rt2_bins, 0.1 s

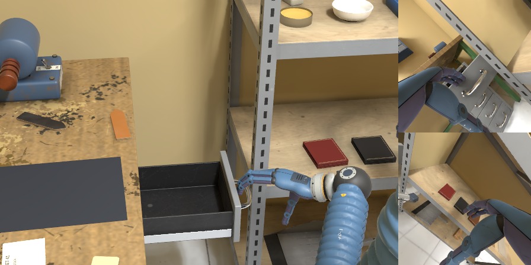R 632 5 705, 0 0 -100, 100 0 0, 116, tips 15 -27 139, 23 111 142, 6 111 142, -11 111 137. L 663 345 550, 26 50 -83, -39 -73 -56, 116, tips 15 27 139, 23 -111 142, 6 -111 142, -9 -109 138. Camera -574 669 1575, 83 -11 -54, -13 -99 1

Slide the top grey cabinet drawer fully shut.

0 128 128 128 128 128 128 0 128 128 128 128 128 128 128 128 128 128 128 128 128 141 128 128 128 128 0 128 128 128 128 128 128 128 128 128 128 128 128
